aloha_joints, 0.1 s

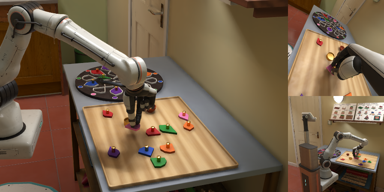R joints 27 23 90 10 92 -140, 586 -123 70, 0 0 -100, 28 96 0, 5, tips 22 53 177, 33 80 178, 8 77 178, -14 57 85, -30 57 76. Torso joints 360. Base. Camera 508 -1400 789, 8 90 -43, 100 -8 2
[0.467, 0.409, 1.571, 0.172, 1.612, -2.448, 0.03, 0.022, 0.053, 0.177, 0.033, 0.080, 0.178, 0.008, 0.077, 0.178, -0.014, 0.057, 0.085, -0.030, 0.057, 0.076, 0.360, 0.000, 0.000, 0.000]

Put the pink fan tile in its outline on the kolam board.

[0.449, 0.309, 1.671, 0.241, 1.510, -2.302, 0.00, 0.022, 0.058, 0.175, 0.033, 0.076, 0.176, 0.008, 0.074, 0.177, -0.014, 0.059, 0.083, -0.030, 0.058, 0.074, 0.359, 0.000, 0.000, 0.000]
